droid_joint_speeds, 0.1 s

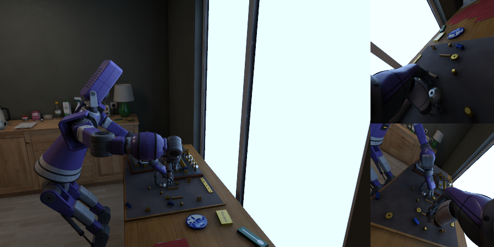R joints 131 74 -109 69 133 -84 -88, 468 -432 204, -1 0 -100, 18 98 0, 0, tips 15 42 124, 24 51 125, 6 50 125, -10 41 61. L joints 78 -1 -79 86 19 -71 53, 470 -192 28, 3 -2 -100, -86 52 -4, 56, tips 15 -11 125, 23 -82 125, 6 -82 126, -10 -41 66. Torso joints 417. Base. Camera 274 -1424 748, 25 93 -27, 97 -26 0

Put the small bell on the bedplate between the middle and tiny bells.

[0.01, 0.01, 0.00, 0.02, -0.01, 0.00, 0.01, 1.00, 0.000, 0.000, 0.000, 0.000, 0.000, 0.000, 0.000, 0.000, 0.000, 0.000, 0.000, 0.000, 0.00, 0.00, 0.00, 0.01, 0.00, -0.01, 0.00, 0.43, 0.002, -0.021, -0.001, 0.000, 0.016, 0.000, 0.000, 0.016, 0.000, 0.000, 0.000, 0.000, 0.000, 0.000, 0.000, 0.00]
